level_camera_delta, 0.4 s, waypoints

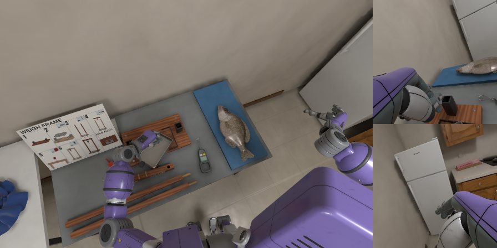R 558 714 383, -9 62 78, 99 -3 14, 96, tips 15 -12 123, 21 106 124, 4 106 125, -13 107 122. L -117 1009 344, 31 93 17, -48 31 -82, 0, tips 32 -65 110, 20 -52 123, 6 -60 125, -10 -40 66. Base. Camera 1946, 3 92 40, 100 -3 0

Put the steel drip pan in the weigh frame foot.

R500499499500500500500 L512527499492447522526t485540514i502485502m500492500r500500500 B500500500
